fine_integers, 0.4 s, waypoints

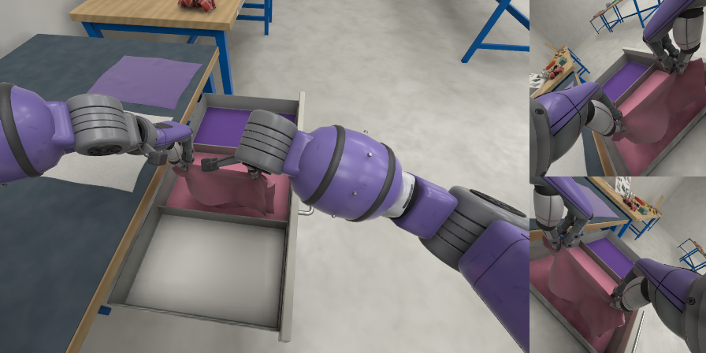R 483 63 851, 0 0 -100, 98 21 0, 0, tips 14 39 125, 22 50 126, 4 50 125, -13 47 122. L 489 220 851, -1 0 -100, -96 27 1, 0, tips 16 -39 125, 22 -51 126, 5 -50 125, -13 -47 122. Base. Head 6 54. Camera 166 7 1278, 58 6 -81, 10 -99 0
48288,6325,85128,-19766,-24391,62,0,1445,3907,12534,2190,5008,12561,365,4999,12528,-1288,4690,12165,48901,22003,85107,18934,-25052,-113,0,1550,-3933,12490,2180,-5118,12595,465,-4978,12531,-1253,-4708,12202,0,0,0,1009,9493

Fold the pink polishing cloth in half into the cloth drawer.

51007,6193,82956,-19782,-24388,57,0,1826,7072,11068,1869,3096,11625,465,4156,12057,-1288,4687,12166,51518,21932,83020,18938,-25075,-110,43,1847,-7007,11033,1907,-3186,11651,498,-4107,12055,-1253,-4704,12203,-7,-24,4,1003,9492
